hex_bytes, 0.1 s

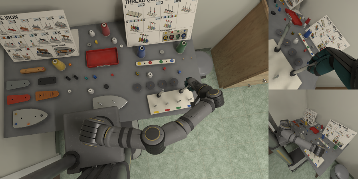R 287 924 201, 0 100 -1, -39 1 92, 6, tips 12 30 104, 18 47 105, 4 50 104. Base. Camera 1095, 0 98 20, 100 0 0

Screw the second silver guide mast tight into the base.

8047FD801809805AB3FFF7FD8127F17FD7E77FF7FF7F37FF800800800
